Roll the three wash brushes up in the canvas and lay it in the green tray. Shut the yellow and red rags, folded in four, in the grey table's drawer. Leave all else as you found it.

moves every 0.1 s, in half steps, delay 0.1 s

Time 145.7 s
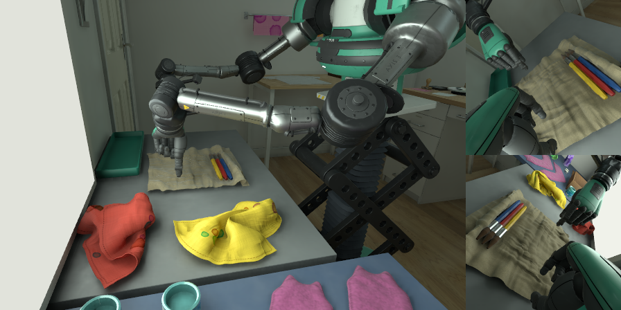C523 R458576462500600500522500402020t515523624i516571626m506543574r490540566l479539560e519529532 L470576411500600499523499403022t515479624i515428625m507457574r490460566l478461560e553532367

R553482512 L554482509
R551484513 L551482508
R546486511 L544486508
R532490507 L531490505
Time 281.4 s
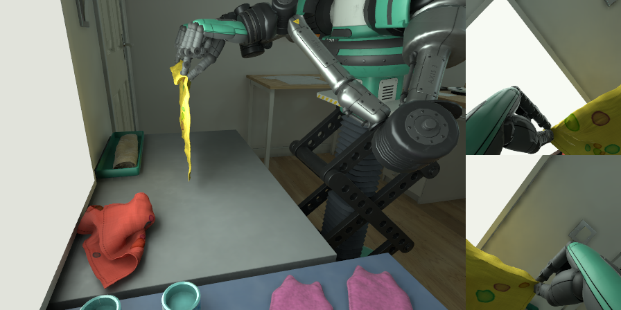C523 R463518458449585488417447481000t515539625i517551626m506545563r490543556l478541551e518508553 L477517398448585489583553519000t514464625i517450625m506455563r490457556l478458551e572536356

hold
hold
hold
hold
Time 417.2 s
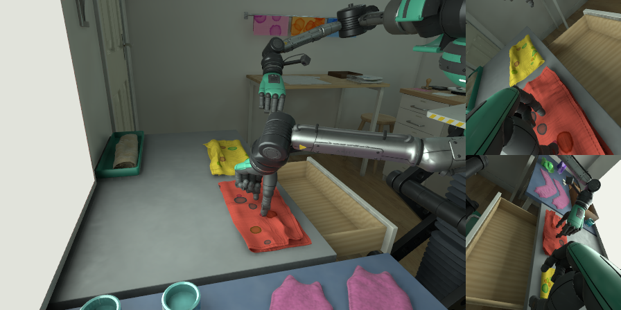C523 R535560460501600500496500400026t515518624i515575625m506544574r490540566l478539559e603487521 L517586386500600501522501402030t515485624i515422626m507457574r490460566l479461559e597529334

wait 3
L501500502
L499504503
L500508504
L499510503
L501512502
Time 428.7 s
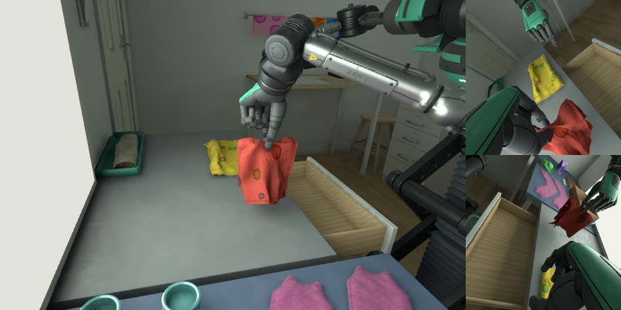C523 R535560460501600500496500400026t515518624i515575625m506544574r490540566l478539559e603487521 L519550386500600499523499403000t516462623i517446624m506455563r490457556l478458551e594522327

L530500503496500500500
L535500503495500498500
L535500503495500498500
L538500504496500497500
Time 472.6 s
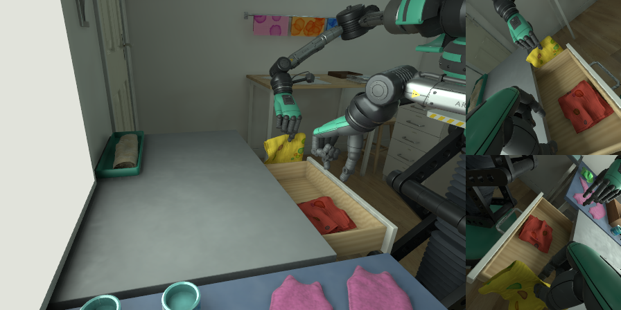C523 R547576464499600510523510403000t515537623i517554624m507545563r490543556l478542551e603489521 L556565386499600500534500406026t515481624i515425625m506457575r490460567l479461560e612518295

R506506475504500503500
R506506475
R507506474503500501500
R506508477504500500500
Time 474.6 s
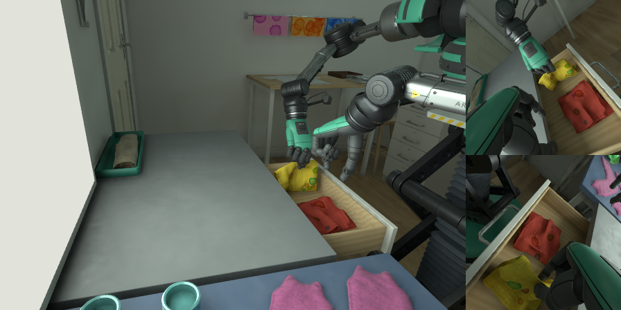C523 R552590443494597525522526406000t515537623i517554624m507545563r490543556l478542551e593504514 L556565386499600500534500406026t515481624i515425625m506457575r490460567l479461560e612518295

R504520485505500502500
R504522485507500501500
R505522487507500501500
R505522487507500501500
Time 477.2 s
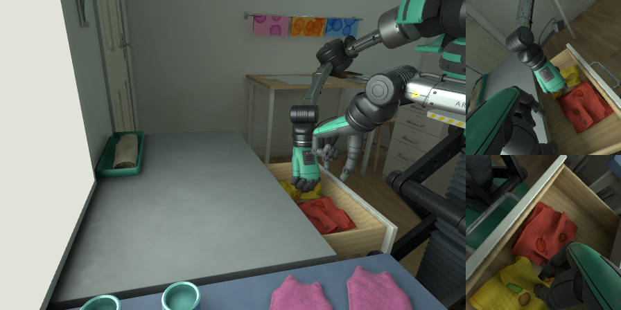C523 R554604434491590542521543412000t515537623i517554624m507545563r490543556l478542551e586517502 L556565386499600500534500406026t515481624i515425625m506457575r490460567l479461560e612518295

R504502485505500502500
R504504485507500501500
R506504484507500501500
R504504485508500503500
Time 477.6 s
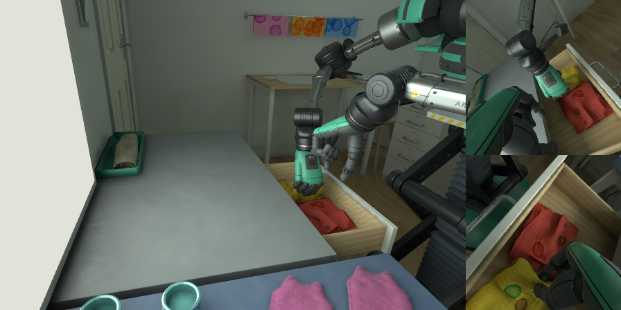C523 R555605431490588546520547414000t515537623i517554624m507545563r490543556l478542551e584519499 L556565386499600500534500406026t515481624i515425625m506457575r490460567l479461560e612518295

R504504485508500503500
R504504485507500501500
R502502490505500502500
R502500495
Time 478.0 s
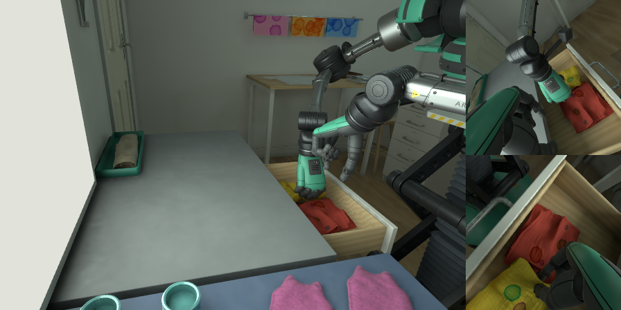C523 R556606428489585551519552417000t515537623i517554624m507545563r490543556l478542551e582522495 L556565386499600500534500406026t515481624i515425625m506457575r490460567l479461560e612518295

R501500497
hold
R500500500502500499500
hold
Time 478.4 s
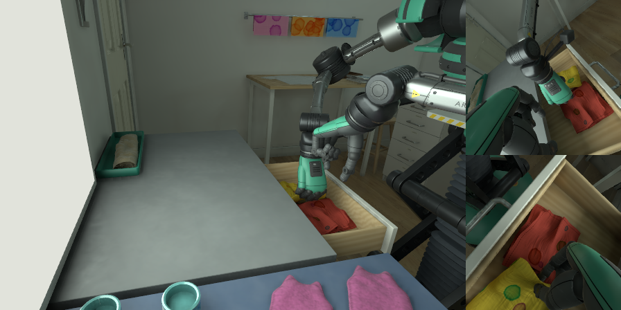C523 R556606427488585551519553417000t515537623i517554624m507545563r490543556l478542551e582522495 L556565386499600500534500406026t515481624i515425625m506457575r490460567l479461560e612518295

hold
R500496500
R500494500
R500494500
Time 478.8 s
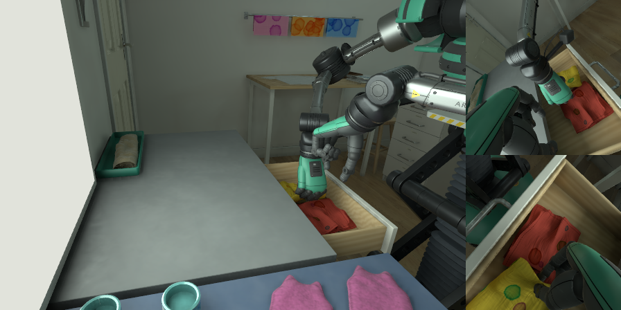C523 R556605427489585552519553418000t515537623i517554624m507545563r490543556l478542551e582522495 L556565386499600500534500406026t515481624i515425625m506457575r490460567l479461560e612518295

R500496500t501508498
Rt500504499i500498499m500500502r500499502l500499501
Rt500496500i499506500m500499504r500499504l501498505
Rt500491501i499512501m499499509r500497507l501497506
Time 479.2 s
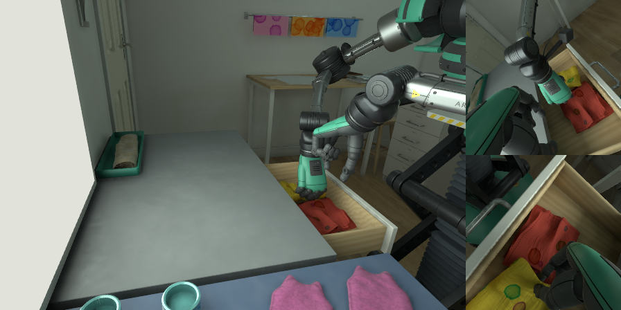C523 R556605427489585552519553418000t515536623i516556624m507544565r490542559l478540554e582522495 L556565386499600500534500406026t515481624i515425625m506457575r490460567l479461560e612518295

Rt500489501i499512501m500499506r500498508l501498507
Rt500492501i499508501m500500503r500499505
Rt500497500m500500502l500500502
Rr500500501l500500501
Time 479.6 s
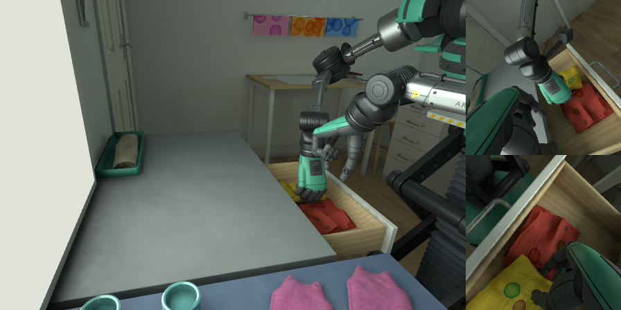C523 R556605427489585552519553418013t515527624i515566625m507544571r490540565l478539559e582522495 L556565386499600500534500406026t515481624i515425625m506457575r490460567l479461560e612518295

Rm500500502r500500501
Rm500500502
Rm500500502
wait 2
R501496497498500501500t500498500i500502500
R502492495496500500500
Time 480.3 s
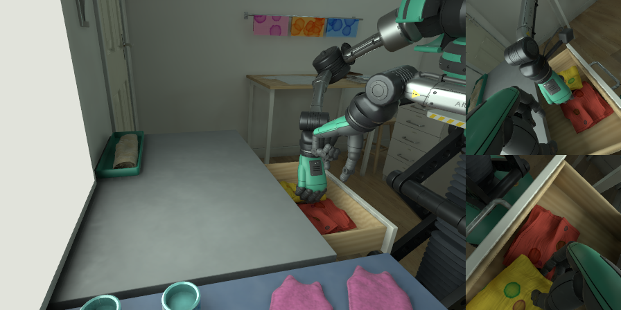C523 R556604427488585551519553417014t515527624i515568625m507544574r490540566l478539559e582522495 L556565386499600500534500406026t515481624i515425625m506457575r490460567l479461560e612518295

R504486489493500499500i500501500
R505480487492500497500t500497500i500502500
R505478491489500496500t500497500i500503500
R500478500485500496500t500497500e504478522
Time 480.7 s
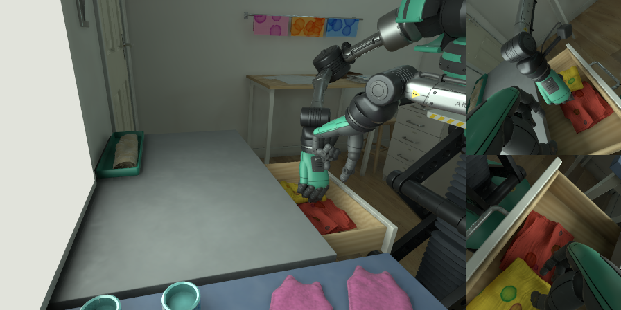C523 R557601425490588546520548414018t515524624i515570625m507544574r490540566l478539559e582520497 L556565386499600500534500406026t515481624i515425625m506457575r490460567l479461560e612518295

R498478510479500494500
R496480520477500494500
R497482526475500494500
R498484528475500494500t500498500i500502500
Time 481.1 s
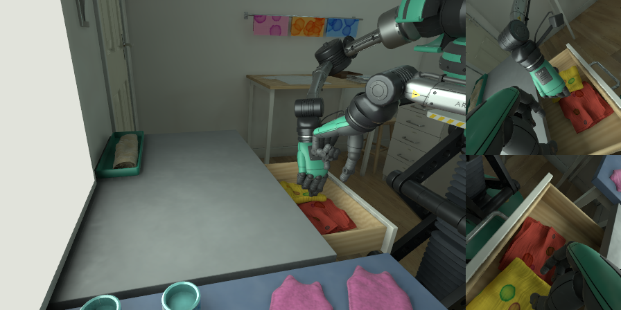C523 R556597427493595532522532408020t515523624i515571625m507544574r490540566l478539559e586514504 L556565386499600500534500406026t515481624i515425625m506457575r490460567l479461560e612518295

R496490529478500495500
R494496529482500495500
R493502530485500496500
R493506532485500496500
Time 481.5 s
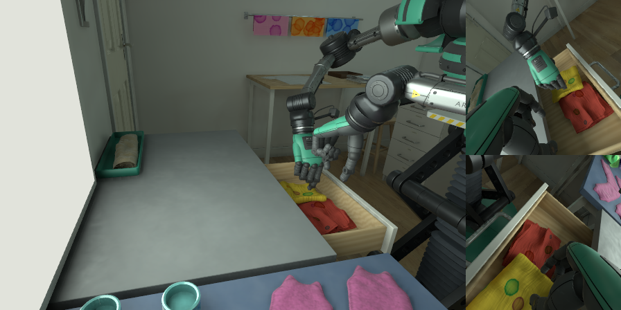C523 R555596433496598518523518404023t515521624i515573626m506544574r490540566l478539559e591509510 L556565386499600500534500406026t515481624i515425625m506457575r490460567l479461560e612518295

R493508532483500497500
R493508532483502497500
R497510530484500494500
R497508530487500495500
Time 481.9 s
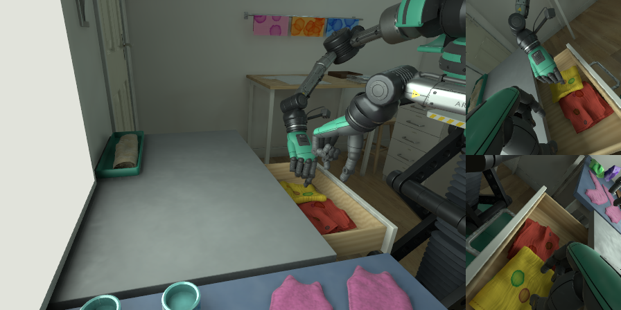C523 R555598439499600506522506403023t515521624i515573626m506544574r490540566l478539559e594507514 L556565386499600500534500406026t515481624i515425625m506457575r490460567l479461560e612518295

R495504522490500498500
R498504514493500499500
hold
hold
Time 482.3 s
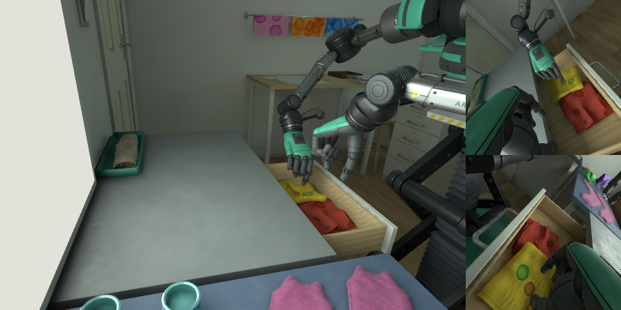C523 R554599442500600500523500403023t515521624i515573626m506544574r490540566l478539559e596506514 L556565386499600500534500406026t515481624i515425625m506457575r490460567l479461560e612518295

hold
R500506500
R500514500
R500524500
R500530500
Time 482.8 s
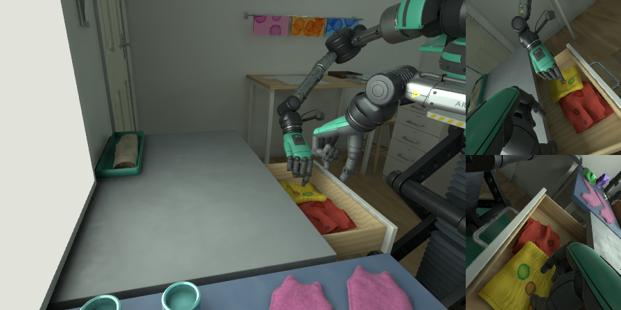C523 R554602442500600500523500403023t515521624i515573626m506544574r490540566l478539559e595508514 L556565386499600500534500406026t515481624i515425625m506457575r490460567l479461560e612518295

R500528500
R498518501
R499508498
hold
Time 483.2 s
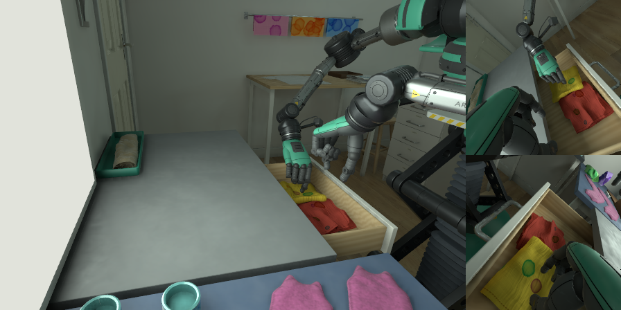C523 R554606442500600500523500403023t515521624i515573626m506544574r490540566l478539559e595510512 L556565386499600500534500406026t515481624i515425625m506457575r490460567l479461560e612518295

R500500500
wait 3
R500500500
R500502500
hold
R501502502
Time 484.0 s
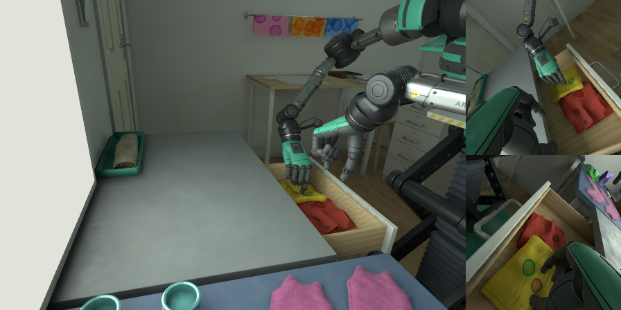C523 R554607442500600500523500403023t515521624i515573626m506544574r490540566l478539559e595511512 L556565386499600500534500406026t515481624i515425625m506457575r490460567l479461560e612518295

R501502502
R500502500
hold
hold
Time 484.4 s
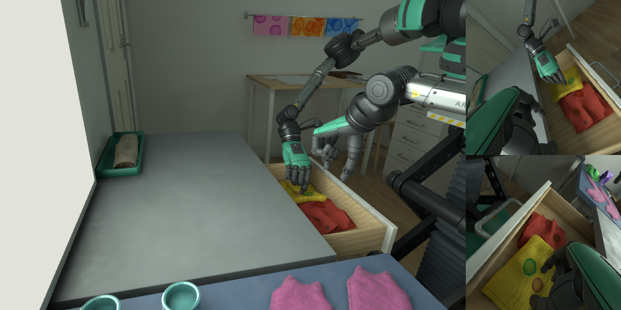C523 R554607442500600500523500403023t515521624i515573626m506544574r490540566l478539559e595511512 L556565386499600500534500406026t515481624i515425625m506457575r490460567l479461560e612518295

R500500500
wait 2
R502502499
R502506499
R500508500
R500508500
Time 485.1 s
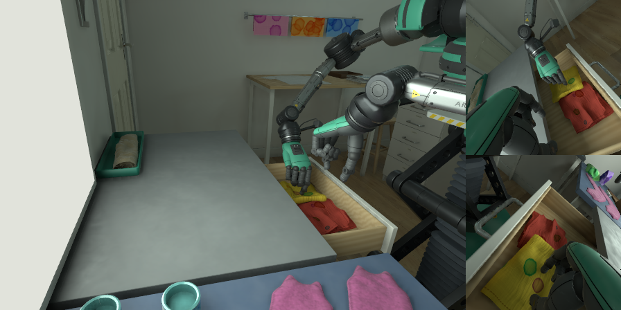C523 R554608442500600500523500403023t515521624i515573626m506544574r490540566l478539559e595512512 L556565386499600500534500406026t515481624i515425625m506457575r490460567l479461560e612518295

R500508500
R500508500
R500508500
R500506500
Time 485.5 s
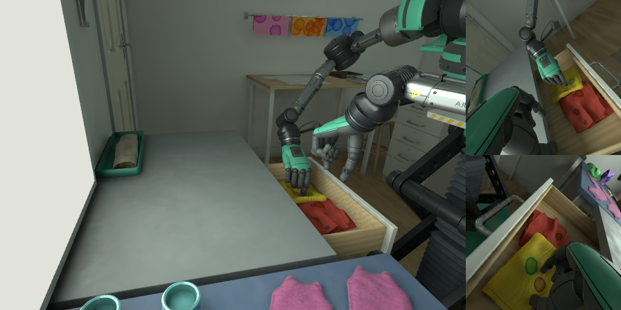C523 R554610442500600500523500403023t515521624i515573626m506544574r490540566l478539559e594513511 L556565386499600500534500406026t515481624i515425625m506457575r490460567l479461560e612518295

R500506500
R500500500
hold
Ri499499500
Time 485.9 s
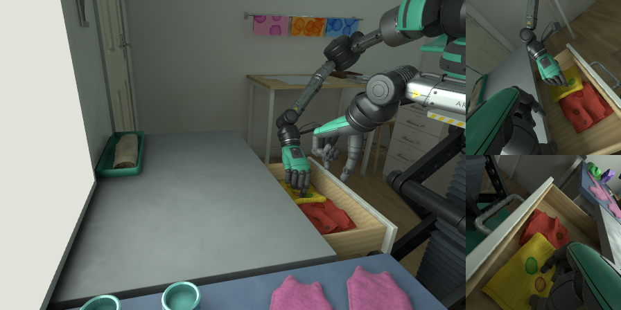C523 R554610442500600500523500403023t515520624i515573625m506544574r490540566l478539559e594513511 L557565386499600500534500406026t515481624i515425625m506457575r490460567l479461560e612518295

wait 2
Rt500501500
R501500502
hold
R500500504i501500500
R499502507
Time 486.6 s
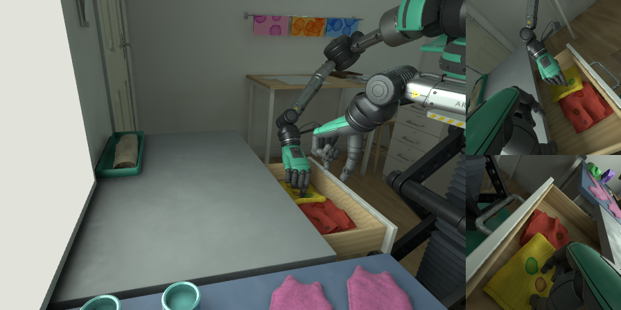C523 R554610442500600500523500403022t515521624i515573626m506544574r490540566l478539559e595513511 L556565386499600500534500406026t515481624i515425625m506457575r490460567l479461560e612518295

R497502508
R497500508t501499501
R498500510
R497502512
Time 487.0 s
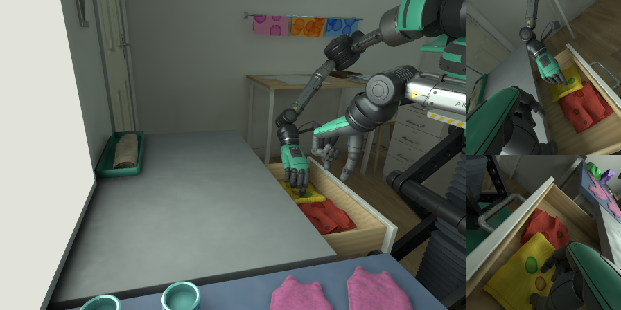C523 R553610444500600500523500403021t515522625i516573626m506544574r490540566l478539559e595512511 L556565386499600500534500406026t515481624i515425625m506457575r490460567l479461560e612518295

R497502512t500498500
R497502512
R497502512t500497500i499499500
R499500512t500497500
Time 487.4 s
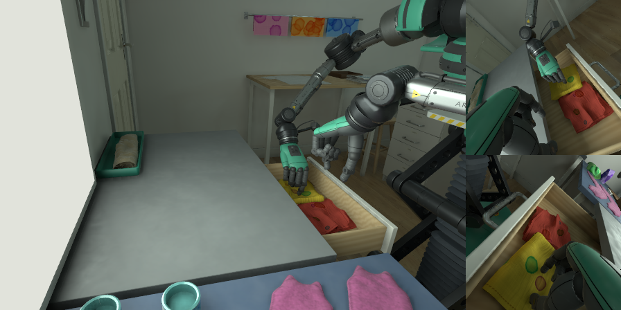C523 R553610447500600500523500403022t515522624i515573626m506544574r490540566l478539559e595512512 L556565386499600500534500406026t515481624i515425625m506457575r490460567l479461560e612518295

R498502510t500497500
R497502508
R499500507
R499500507
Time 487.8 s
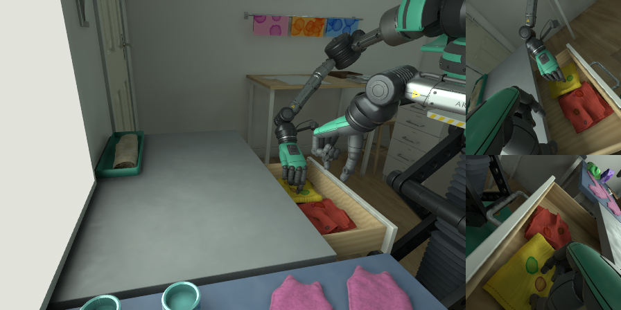C523 R552610449500600500523500403022t515521624i515573626m506544574r490540566l478539559e596511512 L556565386499600500534500406026t515481624i515425625m506457575r490460567l479461560e612518295

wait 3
Ri501500499
R500502500
R500496500
R500488500i500501500
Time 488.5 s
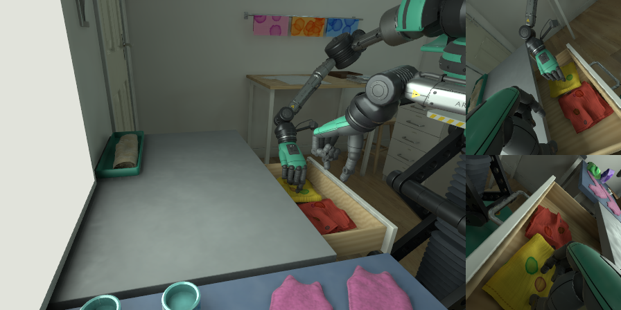C523 R552610449500600500523500403023t515520624i516572625m506544574r490540566l478539559e596511512 L556565386499600500534500406026t515481624i515425625m506457575r490460567l479461560e612518295

R500474500t500503500i500499500
R501458497t500509499i500494500m500500498r500500498l501501498
R503446496t500502500i500500501m500500501r500500501l501500500
R504440494t500498500m500500501r500500501
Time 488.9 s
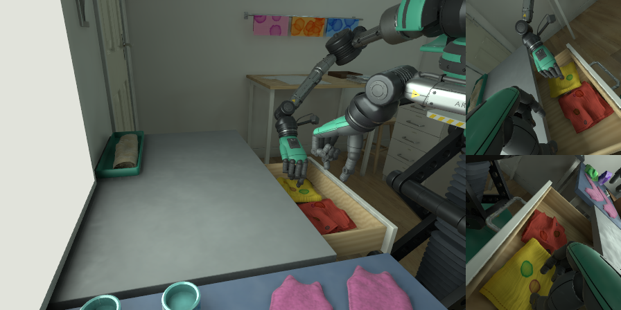C523 R553601448500600500522500403018t515524624i516570625m507543573r490540565l479539559e597506515 L556565386499600500534500406026t515481624i515425625m506457575r490460567l479461560e612518295

R507440492r500500501
R509440491
R508442489
R510444488i499500500
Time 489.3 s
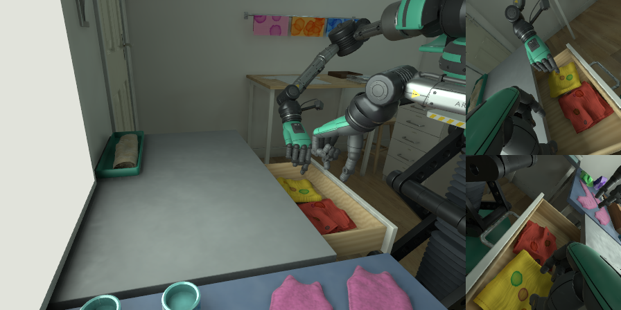C523 R554590447500600500522500403022t515521624i516572626m506544574r490540566l479539559e599499518 L556565386499600500534500406026t515481624i515425625m506457575r490460567l479461560e612518295

R509454491
R506466495
R503480496
R501492497
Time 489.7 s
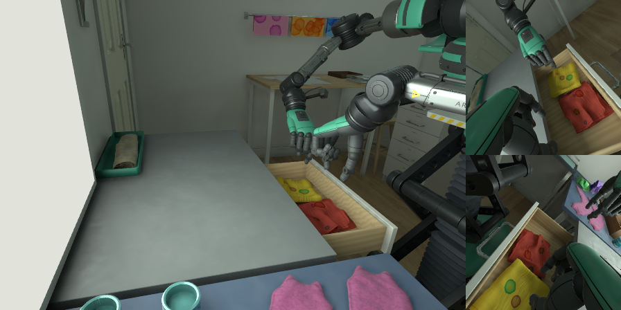C523 R555582445500600500523500403023t515521624i515573626m507544574r490540566l479539559e600495519 L556565386499600500534500406026t515481624i515425625m506457575r490460567l479461560e612518295

hold
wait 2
R499498507t500501500 L503504505t500498500i500501500r500500499
R496494515 L503508512500502500500t501492499i501507499m500500498r500500498l500500499
R489488528 L505518524500504500500t500498500i500501500m500500499r500500499l499500500
